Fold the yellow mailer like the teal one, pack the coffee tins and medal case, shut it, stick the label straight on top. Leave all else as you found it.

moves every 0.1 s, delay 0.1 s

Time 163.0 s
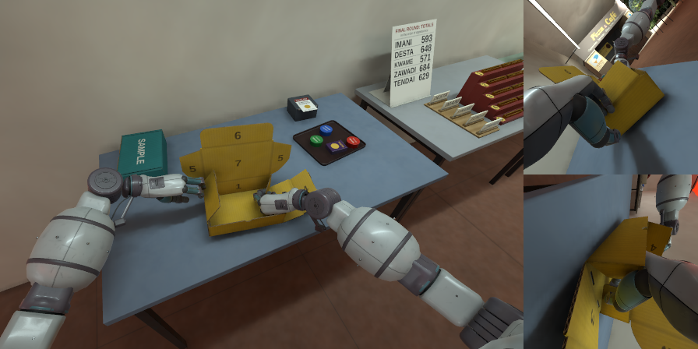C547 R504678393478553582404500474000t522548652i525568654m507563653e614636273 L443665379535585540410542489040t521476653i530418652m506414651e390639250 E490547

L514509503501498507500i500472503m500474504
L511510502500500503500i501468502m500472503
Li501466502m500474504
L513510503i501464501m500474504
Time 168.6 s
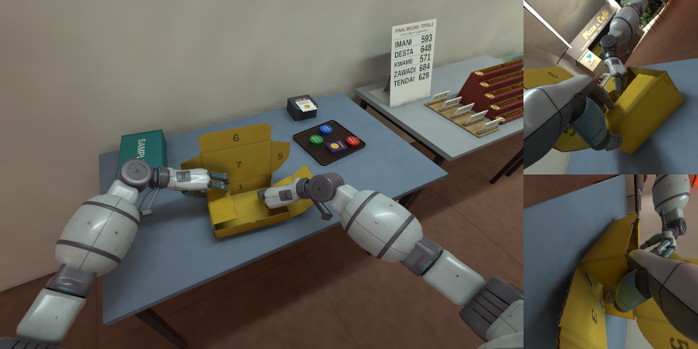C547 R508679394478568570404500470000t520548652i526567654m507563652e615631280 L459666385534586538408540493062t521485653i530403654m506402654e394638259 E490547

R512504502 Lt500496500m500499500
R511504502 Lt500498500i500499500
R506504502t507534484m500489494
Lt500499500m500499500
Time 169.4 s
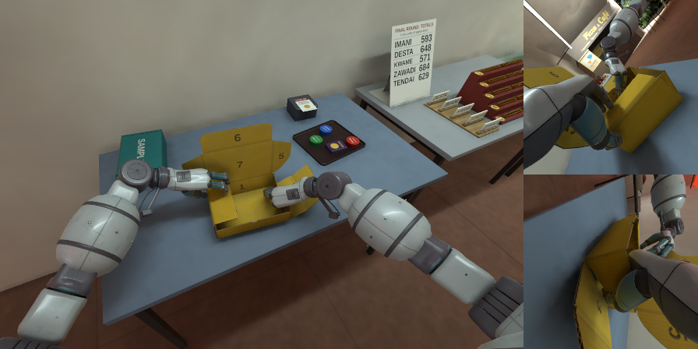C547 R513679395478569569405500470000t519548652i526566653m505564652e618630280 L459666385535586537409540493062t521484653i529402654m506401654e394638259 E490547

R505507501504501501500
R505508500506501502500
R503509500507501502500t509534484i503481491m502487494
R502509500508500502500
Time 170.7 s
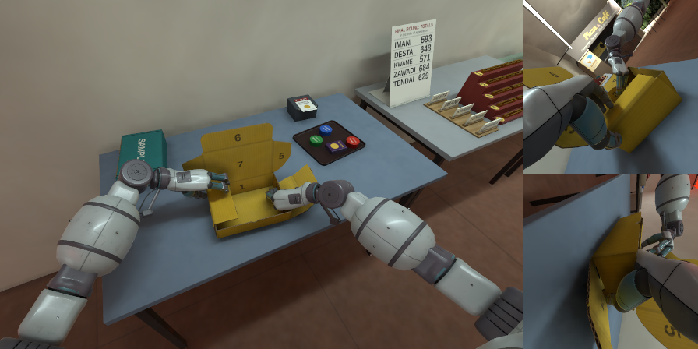C547 R515680395479562576404501472000t518548652i525565653m506565653e620631276 L459666385535586537409540493060t521484653i530402654m506403654e394638259 E490547

R501505502493499498500 L503508493502492506500i500499500
R501506501496500499500 L503509495503494508500
R501506501 L504510499503495510500t500499500i500501500
L506511501504495514500t500495500i500504500m500501500
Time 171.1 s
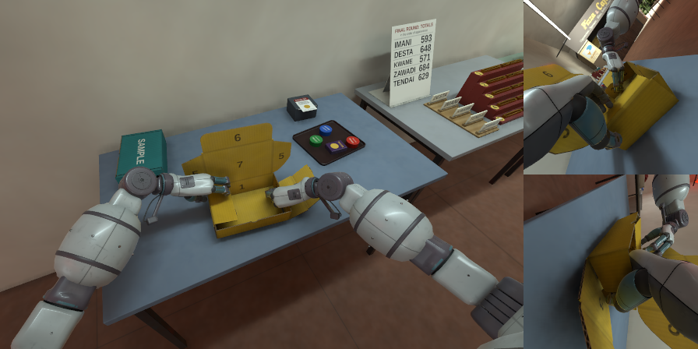C547 R515679395479568570404501471000t518548652i525565653m506565653e619629280 L459669383525587543407534485061t521483653i529401654m506402654e393640253 E490547

L506512502505494517500t500493500i500506500m500502500
L503515502505493518500i501506500
L501517503504493515500
L499518504501496510500
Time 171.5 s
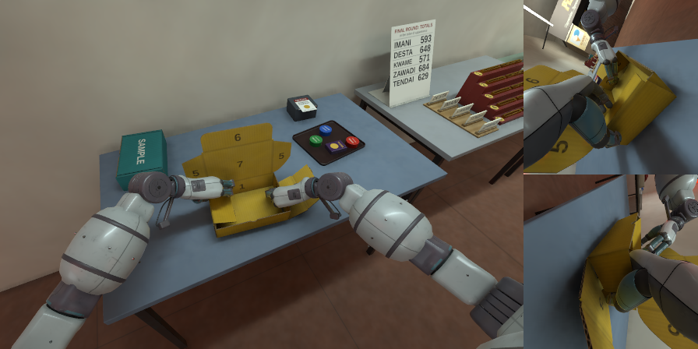C547 R515680396479568571404501471000t518548652i525565653m506565653e618630280 L461670384504586551403516479057t521480653i528401654m506403654e392640252 E490547

L497518506499498506500t501496499i502506501m500502500
Li502506501
hold
L497516506498499504500
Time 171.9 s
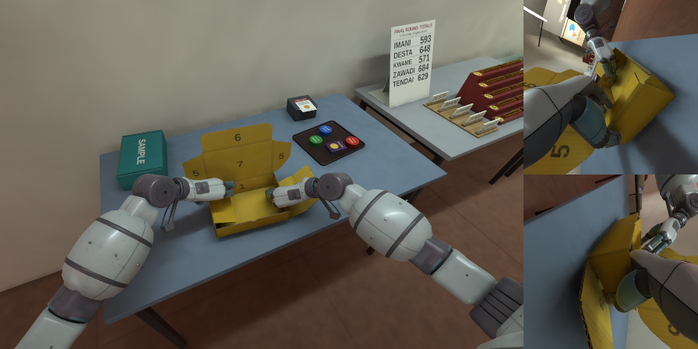C547 R515680396479568571404501471000t518548652i525565653m506565653e618630281 L461670384499585553403513478055t521479653i528401653m506405654e392641251 E490547

L497511506496501501500t501498500i502505501m500499500
L497506505494502498500t500501500i502503501m500498500
L497502504494503496500t500503500i502502500m500497500
L497496503495504494500t500504500i502502500m500497500
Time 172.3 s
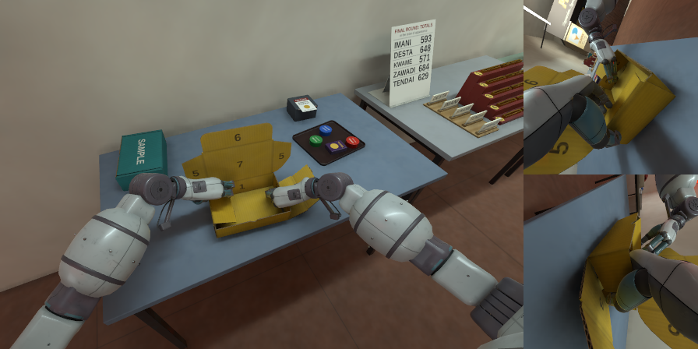C547 R515679395479568570404501471000t518548652i525565653m506565653e619630280 L460669383505587550404517480056t521479653i528400654m506405654e391640252 E490547

L495491502495505490500i502503500
L490486502495506486500t500497500i501500500m500503500
L481485500496506484500t500495500i500502500m500501500
L473487496497505484500t501481498i499511499m500506499
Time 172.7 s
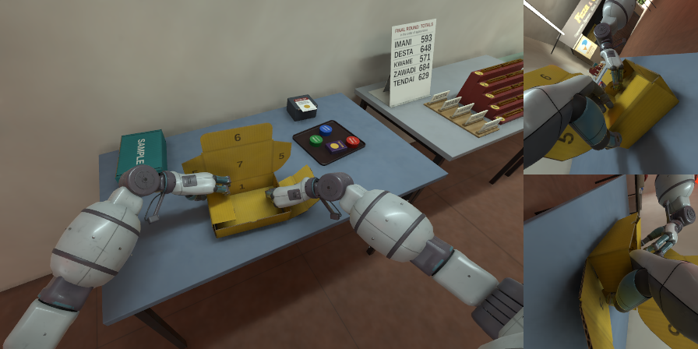C547 R515679395479568570404501471000t518548652i525565653m506565653e619629279 L458665383523588543406531485059t521482653i530401654m506402654e390638254 E490547

L465491492498504487500t503469494i499521497m500510498
L459495489498503492500t502472494i500520497m500511498
L456497488498501498500t502474492i500519496m500513498
L462496481499499503500t501487497m500510499
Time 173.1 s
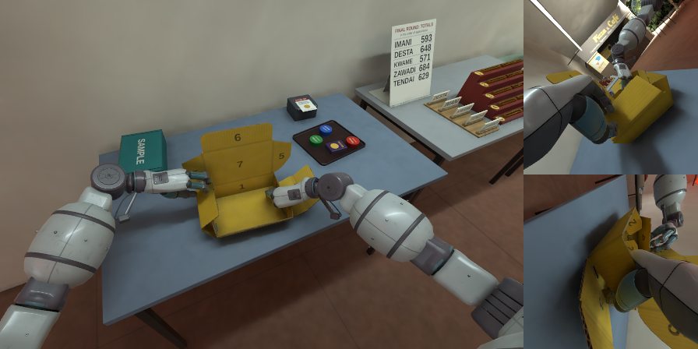C547 R515679395479568570404501471000t518548652i525565653m506565653e619629279 L445660379541583538413548490018t523454649i529419652m506412653e385636251 E490547

L478495467501498508500t501488496i500511497m500511498
L496494455503497510500t497522508i500490504m500496503
L509493451504497510500t497519507i500493504m500496503
L517494452505497510500t498514507i500495504m500499503
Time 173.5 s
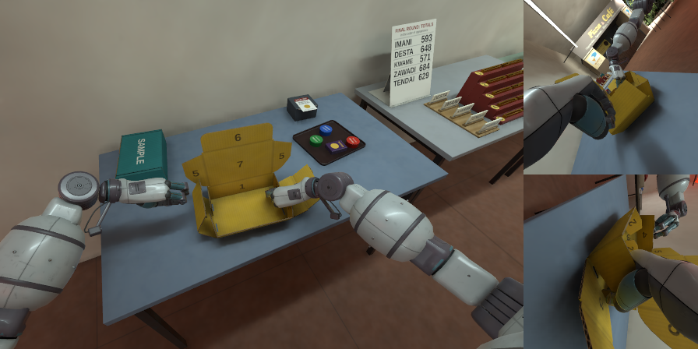C547 R515679395479568570404501471000t518548652i525565653m506565653e619629279 L434657366532585541409540488000t523444647i530427651m506423652e375633236 E490547

L522495455505498510500t500500502i500501501
L526495458504498510500t500495500i500504500m500505500
L532497462504497510500t500494500i500506500m500505500
L539501468504497510500m500505500
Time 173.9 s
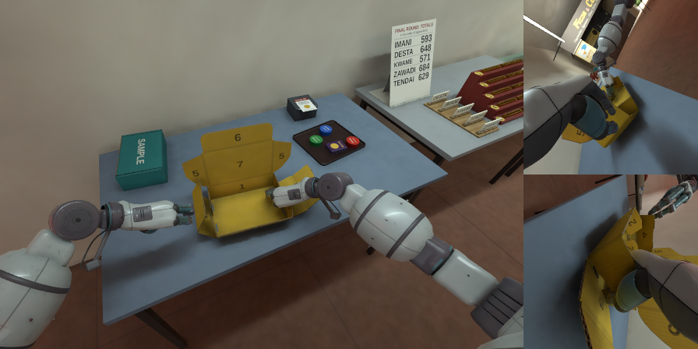C547 R515679395479568570404501471000t518548652i525565653m506565653e619629279 L442653346516586549404526486014t521457653i529423655m506422655e369631217 E490547

L545505478504498510500i500505500m500505500e523519491
L549507487504498510500i500504500m500505500e535528500
L551510494504498510500t501489496i500508497m500504498e543531506
L551512499504497510500t500500499i500501500m500501500e548531509
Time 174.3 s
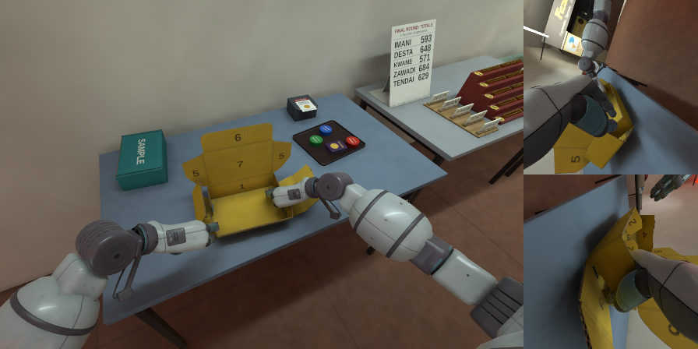C547 R515680396479568570404501471000t518548652i525565653m506565653e619629279 L461655336501584555402512483005t521454653i529429655m506428655e378638213 E490547

L550512502505497510500t500502500i501500500m500501500e551530510
L550515503505498509500i500498501e552527510
L548519506503498508500e550523509
L545521511502498505500e547517511
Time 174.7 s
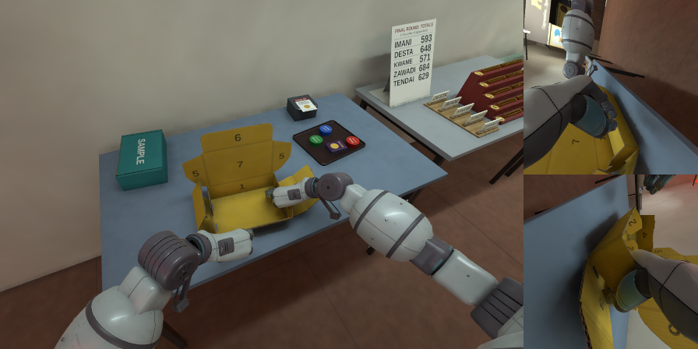C547 R515679395479568570404501471000t518548652i525565653m506565653e619629279 L482660335486578561402499480002t521453653i530431654m506430654e400651216 E490547

L542524515e540513512
L539525519e535510514
L536523526500501500500e533507520
L528517526
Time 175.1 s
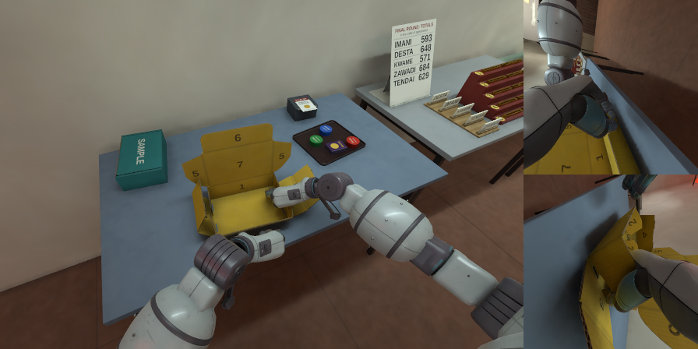C547 R515679395479568570404501471000t518548652i525565653m506565653e619629279 L500669341481577562403494478002t521454653i529430654m506430654e418657222 E490547

L515510515
hold
hold
hold
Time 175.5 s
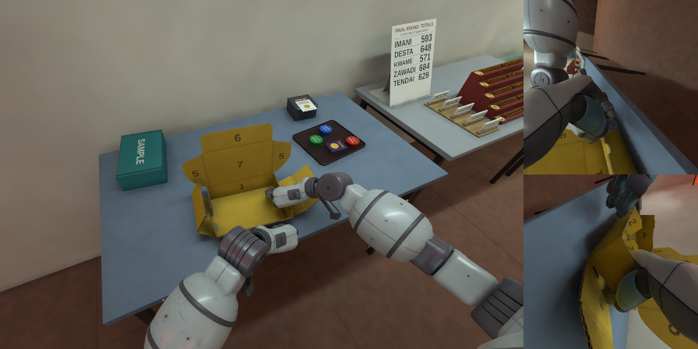C547 R515679395479568570404501471000t518548652i525565653m506565653e619629279 L508674348482576562403494478002t521454653i529430654m506430654e426658227 E490547

hold
hold
L500502502
L500502502
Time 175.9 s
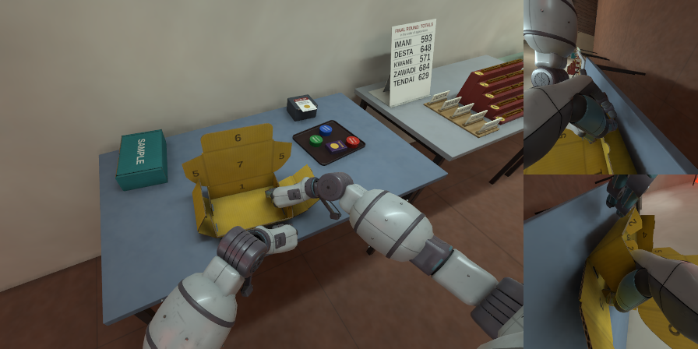C547 R515679395479568570404501471000t518548652i525565653m506565653e619629279 L508674348482576562402494479002t521454653i529430654m506430654e425658227 E490547

hold
L501501501
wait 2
R501507500 L498503506
L496504510
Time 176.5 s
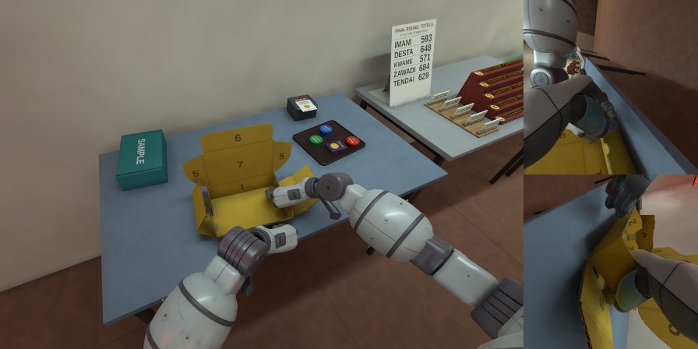C547 R515680395479568570404501471000t518548652i525565653m506565653e619629279 L508674349482576562402494479002t521454653i529430654m506430654e426658228 E490547

L495502512
L496499512
L497497513
L496497513
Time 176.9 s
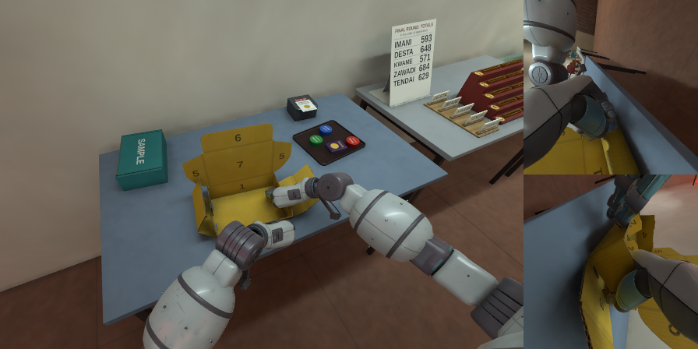C547 R515680395479568570404501471000t518548652i525565653m506565653e619630279 L507675353482577562402494479002t521454653i529430654m506431654e425657231 E490547

L496498513
L497499512m500499501
R501507500 L498500508
hold
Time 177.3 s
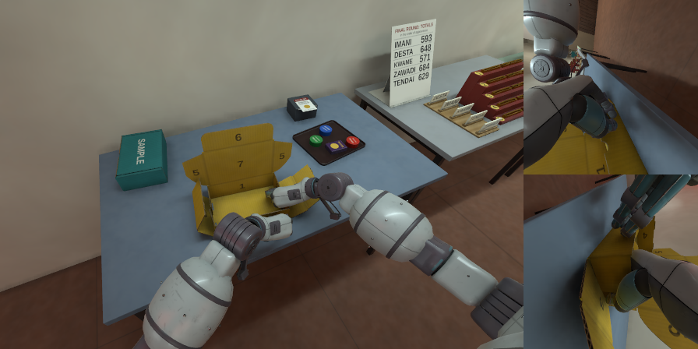C547 R515680395479568570404501471000t518548652i525565653m506565653e619630279 L505674357482577562402494479002t521454653i529430654m506432654e424657235 E490547

hold
Lm499497502
hold
L500501504m499496502
R501507500499500500500 L499501505
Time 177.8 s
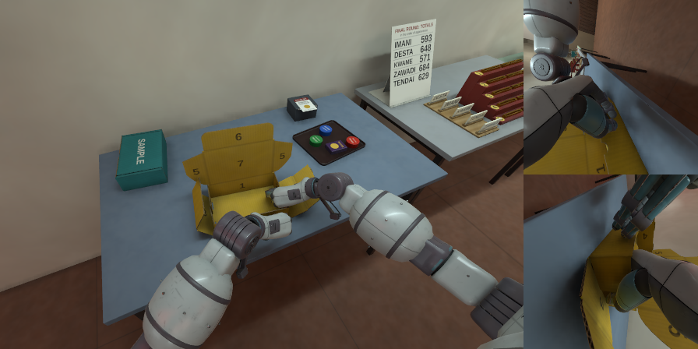C547 R515680396479568571404501471000t518548652i525565653m506565653e619630279 L505674358482577562402495479002t521454653i529430654m506432654e424657236 E490547

R501508499502500501500
R500510498506500502500t507534484i504479490m500490495 Lm499494502
R500510498508499502500 Lm499494503
R500511498507499502500t508535484i504480491m500489495
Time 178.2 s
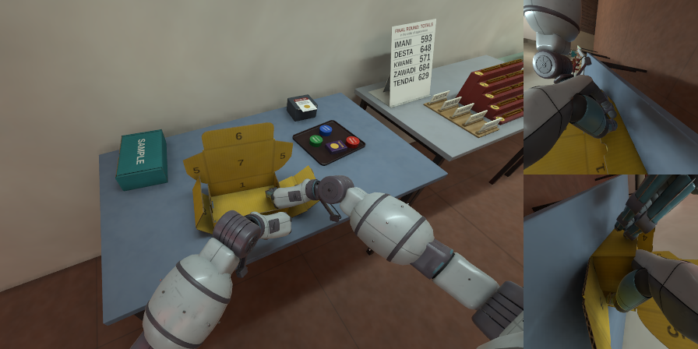C547 R515680396478564574404500472000t518548652i525565653m506565653e619630277 L505674359482577562402494479001t521454653i529430654m506433653e424656236 E490547

R500511498506500501500 Lm500493503
L500501502m500493503
L501499495
L502497488
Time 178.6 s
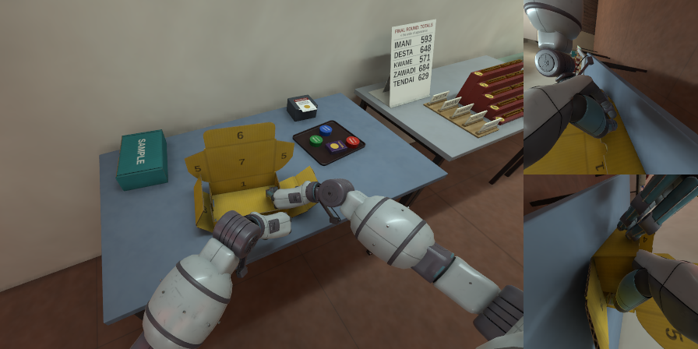C547 R515680396479562576404501473000t518548652i525565653m505565654e619631276 L505674359482577562402495478003t521454653i529430654m506430654e424656236 E490547

L501498490m500501500
Lm500504498
L500500501m500505498
hold
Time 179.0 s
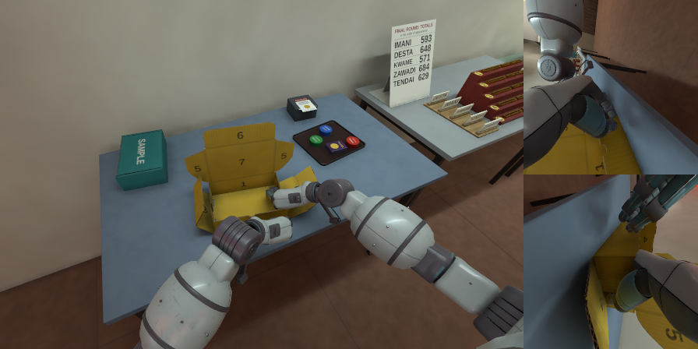C547 R515680396479562576404501473000t518548652i525565653m505565654e619631276 L505673355482576562402495479004t521454653i529430654m506427656e423657233 E490547

hold
hold
L501499502
hold
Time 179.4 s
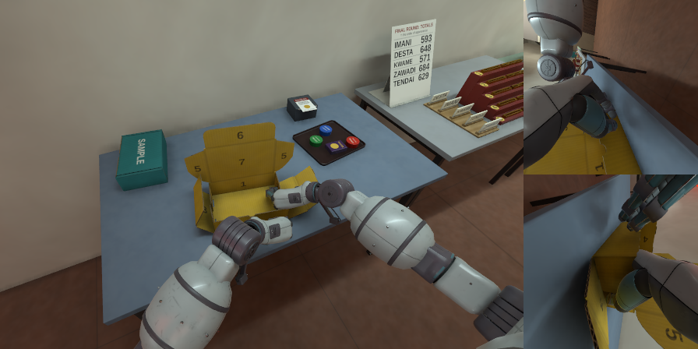C547 R515680396479562576404501473000t518548652i525565653m505565654e619631276 L505673354482577562402494479003t521454653i529430654m506430654e423657233 E490547

hold
L500500502
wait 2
L483495488497500498500t500502500i500498500m500497500e485498488
L465490476495501495500e466494479
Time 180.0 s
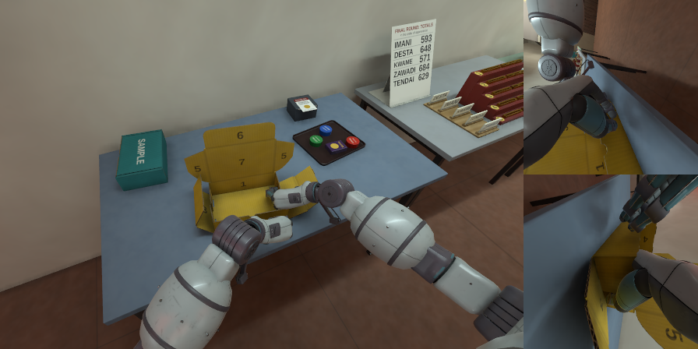C547 R515680396479562576404501473000t518548652i525565653m505565654e619631276 L505672354482576562402495479003t521454653i529430654m506431654e423657233 E490547

L455490475494502493500m500498500e454490477
L451493480494502493500e451486480
L449495486494502494500e450482483
R500511499505498502500 L449497490494502494500e451479485
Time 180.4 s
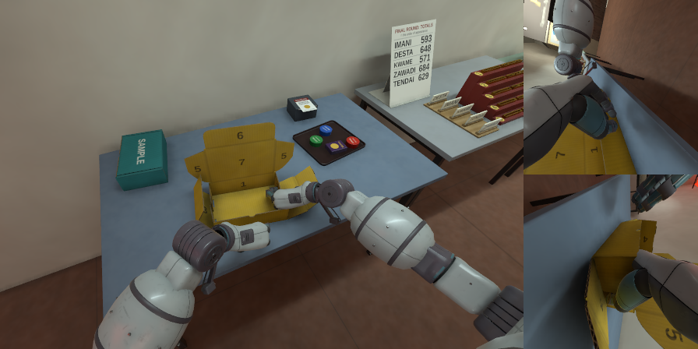C547 R515680396479562576404501473000t518548652i525565653m505565654e620631276 L488668344490582556402502481007t521456653i530429654m505428654e406653224 E490547

L448498493494501494500e452476486
L446499495494501494500e455474487
L446499495494502494500e458473487
L447500496494502494500e461473487
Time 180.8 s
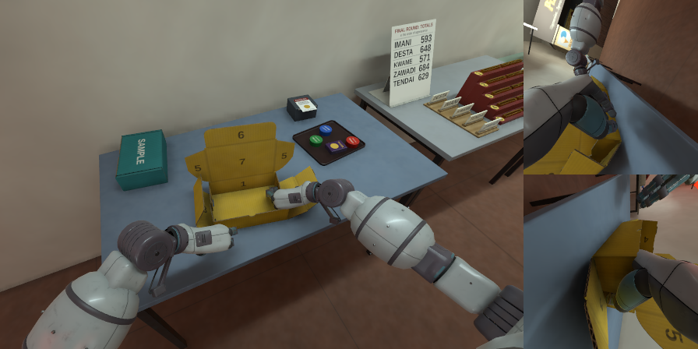C547 R515680396479562576404501472000t518548652i525566653m505565654e619631276 L465667340499587549402509483007t521456653i530428654m505428654e385643218 E490547

L447501499493502494500e466474491
L449501505494502494500
L454502518494501494500
L461504532494501494500
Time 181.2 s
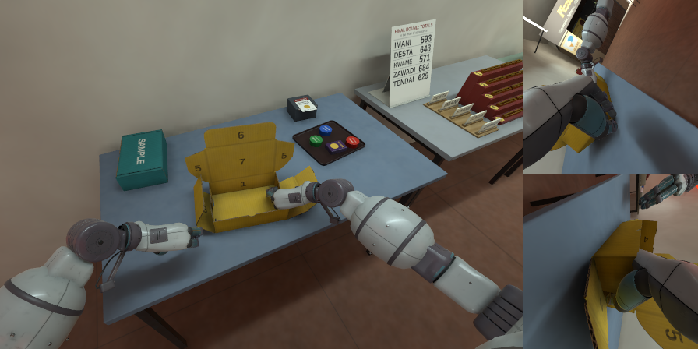C547 R515680396479562576404501472000t518548652i525566653m505565654e619631277 L443667339509591541403517485007t521456653i530428654m505428654e370632214 E490547

L473505544494502494500
L485506551494502494500
L491506553494501494500
L493506554494501495500
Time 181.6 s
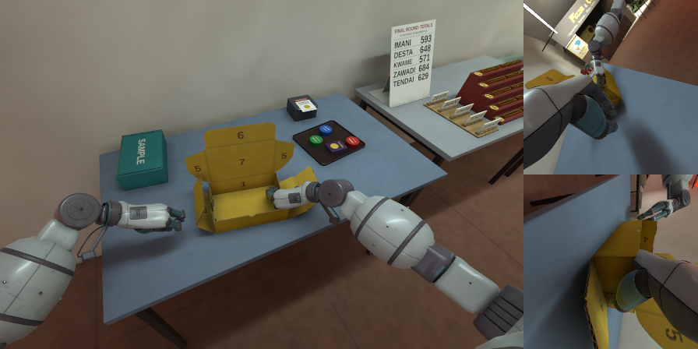C547 R515680396479562576404501473000t518548652i525566653m505565654e619631276 L430669355520592533404526486007t521456653i530428654m505428654e371631230 E490547

L496507554494501495500
L499506550495501495500
L501504531497501497500
L501502511499500500500
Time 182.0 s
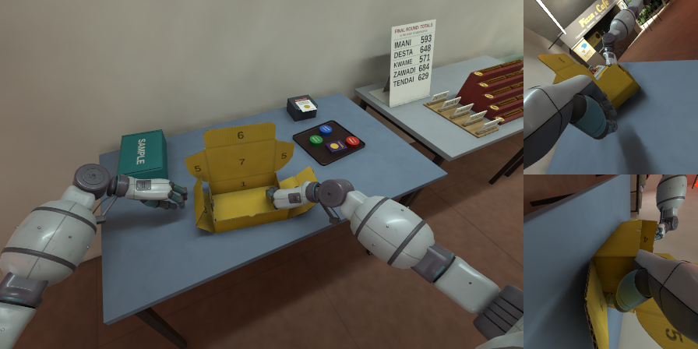C547 R515680396479562576404501473000t518548652i525565653m505565654e619631276 L429671377530592524407534485007t521456653i530428654m505428654e380630255 E490547

hold
hold
hold
hold
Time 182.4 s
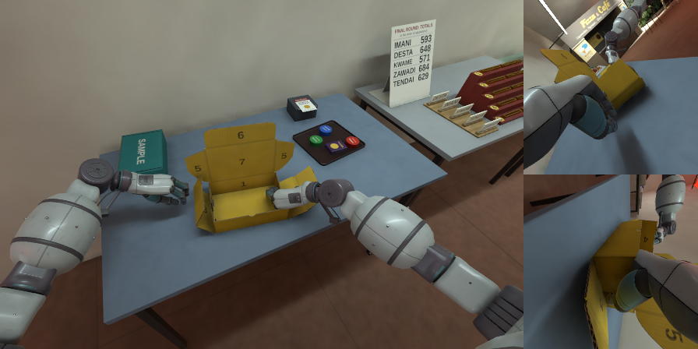C547 R515680396479562576404501473000t518548652i525565653m505565654e619631277 L429671380530593523407534485007t521456653i530428654m505428654e381630258 E490547

L500502502
L500503502
hold
hold
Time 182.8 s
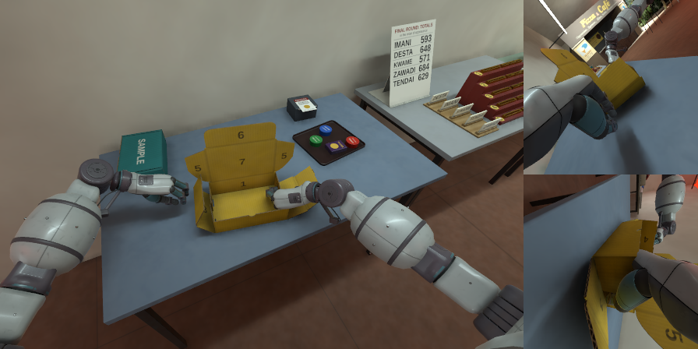C547 R515680396479562576404501472000t518548652i525566653m505565654e619631276 L429672380530593523407534485007t521456653i530428654m505428654e381630258 E490547

hold
R500510498506498502500 L509504502t500503500i500497500m500497500
R500509498507498502500 L518507503m500498500
L520506504500500499500t500505500i500495500m500495500
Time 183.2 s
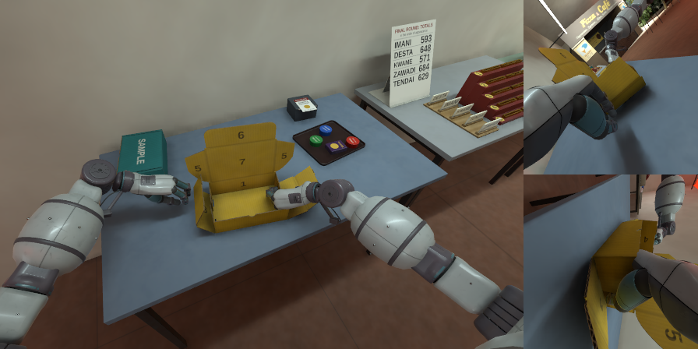C547 R515680396478561576404501472000t518548652i525566653m505565654e620631276 L431673380530593523407534485009t521457653i530427654m505427654e382630258 E490547

L516502505500500498500t500502500i500498500m500498500
L514500505501501496500t500504500i500496500m500494500
L513498505501501494500t500502500i500498500
L512498504501501493500t500505500i500495500m501492500
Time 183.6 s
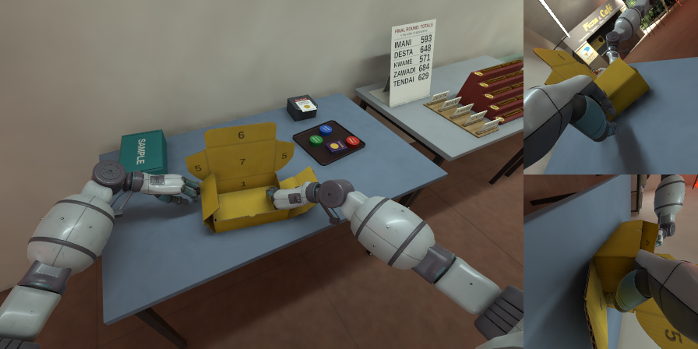C547 R515680396479561576404501473000t519548652i525566653m505565654e619631276 L438673382534591524409538486017t521461653i530423654m506423654e386632259 E490547

L511496504502501492500t500502500i500498500m501495501
L506492503502502491500t500505500i500495500m501492501
R499508499 L502489502502502491500t500503500i500498500
L503488503502501491500t500506500i500495500m500491500
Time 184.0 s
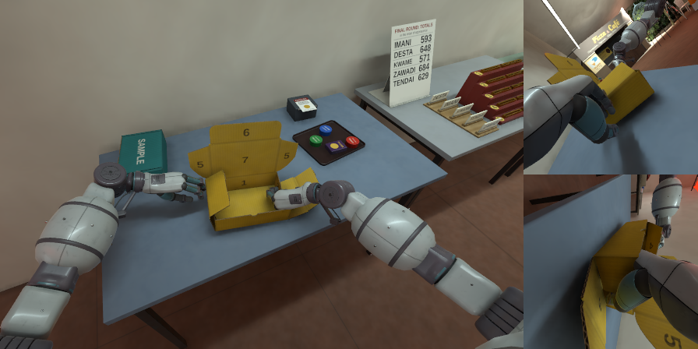C547 R515680396478560577404501472000t519548652i525566653m505564653e620631275 L442669383546585526414550489026t521465653i530419654m507417654e389635260 E490547

L506491503502502492500t501502500i500498500m499495500
L512494505503502494500t501505500i500495500
L517495507505501497500t500503500i500497500m499500500
L522498506505499502500t500506500i500494500m500496501
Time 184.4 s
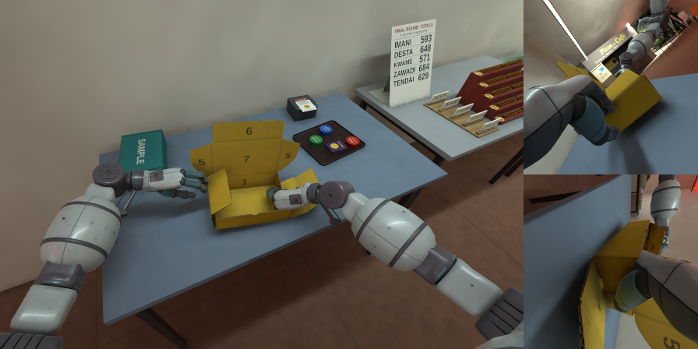C547 R515680396478559577404501472000t519548652i525566653m505563653e620631275 L446664384555578528420559493035t522469653i530415654m506413654e393636262 E490547

L524499506504498507500t500503500i500497500m500496501
L524503505503498510500t500505501i500491501m500491502
L521505504503498511500t500501500m500491502
L520508503502498510500t500504501i501485502m500486503
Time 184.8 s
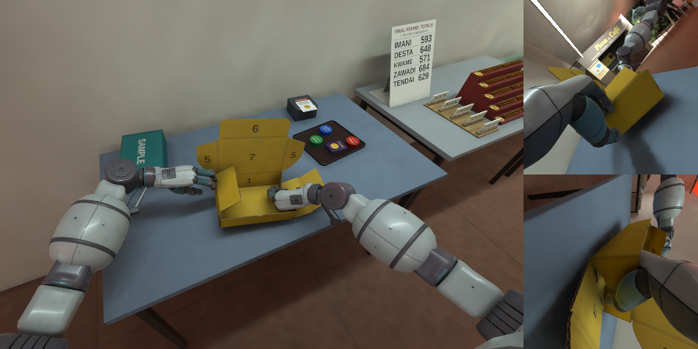C547 R516679397477557579404501472000t520548652i525568654m505562653e620631275 L453663387547581535414551495038t521475653i529417653m506415653e395637261 E490547

L518508504501498509500t500506500i501479502m500480503
L514507503t500509500i501474501m500476502
L511505503500499502500i500471501m499474502
R493511495 Li500471501m499474502
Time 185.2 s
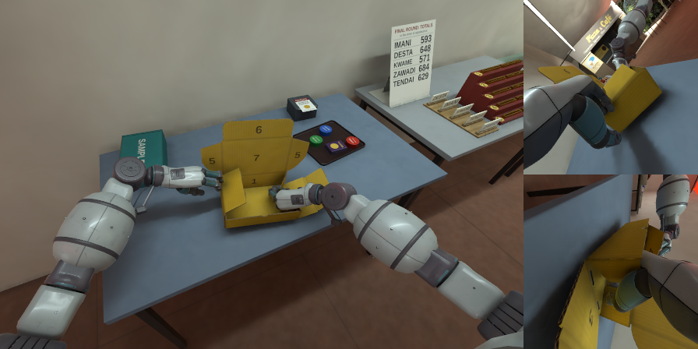C547 R517679397478556580404501473000t521547653i525569654m505561652e620631274 L455665387538585537410543494050t521481653i530412653m506409653e394637261 E490547

Lt500501500i500472500m499476502
Li500472500m499477502
Li501472499m499478502
Li501473499m499479502
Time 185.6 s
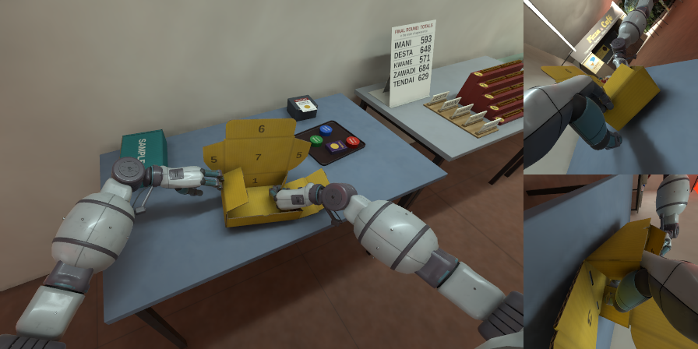C547 R518679398478555580404501474000t521547653i525569654m505561652e621631274 L455665387539584537410544494059t521483653i530405654m506402653e394637261 E490547

Li501473499m499479502
hold
Li501474498
Li501475498
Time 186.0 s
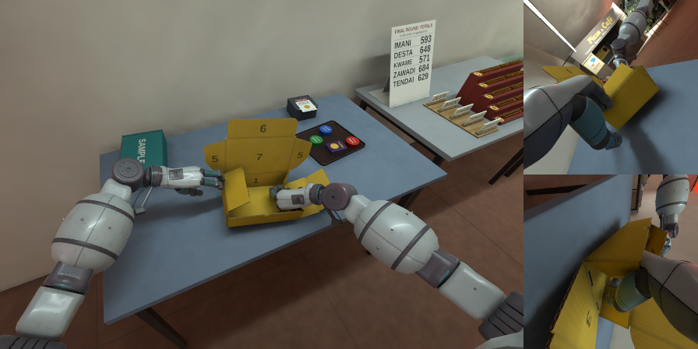C547 R518679398479555580404501474000t521546653i525569654m505560652e621631274 L455664387539584537411545494063t521483653i530401655m506398654e394637261 E490547

L511506504t500497500i500494500m500495501
L505506502t500493500i500504500m500504501
L499506501t500490500i500510500m500509501
L493508500t500490500i500505500m500510501
